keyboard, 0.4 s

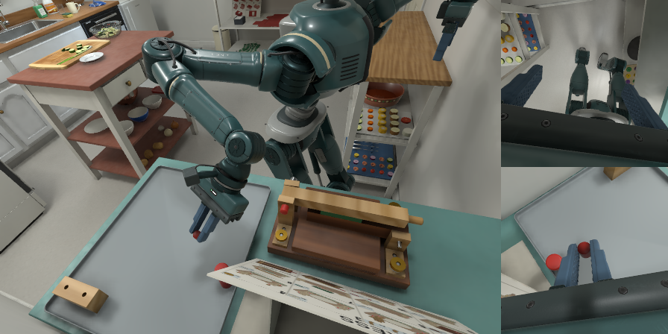R -153 460 278, -55 75 -38, -69 -14 71, 17. L 528 326 757, 0 100 0, -62 0 -79, 110. Base. Camera 613, -7 70 71, 100 10 0

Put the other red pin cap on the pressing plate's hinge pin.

R> d86 r7 w6 i8 e1 l3 x16
